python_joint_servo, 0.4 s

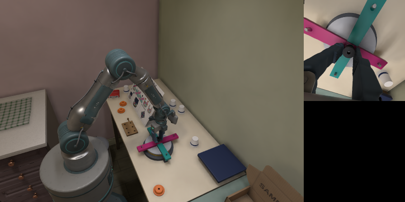R joints -18 35 118 0 27 80, 484 144 87, 0 0 -100, 89 46 0, 30. Torso joints 212. Base. Camera 296 -671 1022, 13 78 -61, 99 -16 0
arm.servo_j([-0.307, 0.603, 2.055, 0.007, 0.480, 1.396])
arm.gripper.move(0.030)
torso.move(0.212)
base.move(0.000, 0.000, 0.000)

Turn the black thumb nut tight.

arm.servo_j([-0.283, 0.596, 2.072, 0.004, 0.466, 2.257])
arm.gripper.move(0.000)
